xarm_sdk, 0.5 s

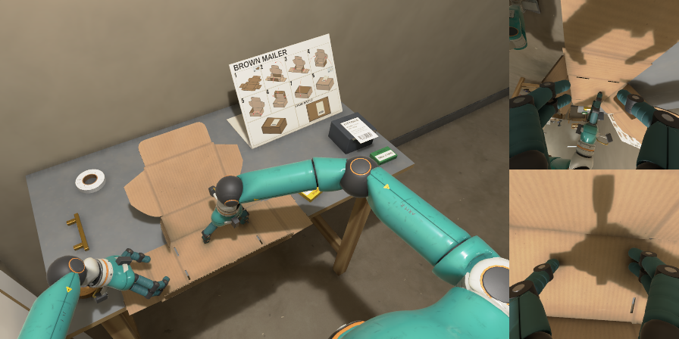R 610 43 19, 23 1 -97, 14 -99 2, 102, tips 0 -61 145, 12 57 147, -12 60 145. L 552 266 68, 10 -66 -74, 99 16 -1, 66, tips 0 42 142, 12 -41 143, -12 -41 143. Base. Camera 45 276 930, 58 -34 -74, -50 -87 1
right.set_servo_cartesian([609.5, 43.3, 19.4, 178.7, -13.2, 8.2])
right.set_gripper_position(690)
right.move_thumb(0.0, -60.9, 144.7)
right.move_index(11.5, 57.4, 146.6)
right.move_middle(-11.5, 59.7, 145.3)
left.set_servo_cartesian([551.8, 265.6, 68.0, -179.6, 41.9, 99.2])
left.set_gripper_position(445)
left.move_thumb(0.0, 42.1, 142.0)
left.move_index(11.5, -41.1, 143.0)
left.move_middle(-11.5, -41.0, 143.1)
base.move(0.0, 0.0, 0.0)

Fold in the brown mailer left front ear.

right.set_servo_cartesian([608.5, 40.4, 2.6, 178.2, -12.8, 8.4])
right.set_gripper_position(660)
right.move_thumb(0.0, -57.8, 145.1)
right.move_index(11.5, 57.4, 146.5)
right.move_middle(-11.5, 56.6, 146.9)
left.set_servo_cartesian([435.1, 300.4, 63.1, -176.2, 41.9, 96.9])
left.set_gripper_position(444)
left.move_thumb(0.0, 41.8, 142.2)
left.move_index(11.5, -41.3, 143.4)
left.move_middle(-11.5, -41.2, 143.5)
